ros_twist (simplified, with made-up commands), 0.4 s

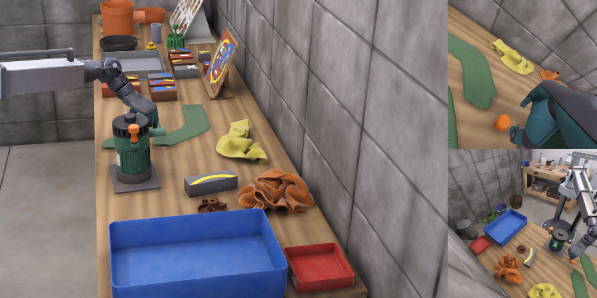R 677 468 95, -1 -1 -100, 99 -11 -1, 23, tips 15 18 122, 15 77 123, 7 36 87, -9 32 79, -18 32 70. Base. Camera 982 -1387 990, -2 89 -46, 100 3 1

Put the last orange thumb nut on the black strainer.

twist: {linear: {x: -0.014, y: 0.019, z: -0.038}, angular: {x: -0.01, y: -0.01, z: 0.20}}
gripper: {position: 0.023}
thumb: {thumb_x: 0.000, thumb_y: 0.000, thumb_z: 0.000}
index: {index_x: 0.000, index_y: 0.000, index_z: 0.000}
middle: {middle_x: 0.000, middle_y: 0.000, middle_z: 0.000}
ring: {ring_x: 0.000, ring_y: 0.000, ring_z: 0.000}
little: {little_x: 0.000, little_y: 0.000, little_z: 0.000}
cmd_vel: {linear: {x: 0.000, y: 0.000}, angular: {z: 0.000}}
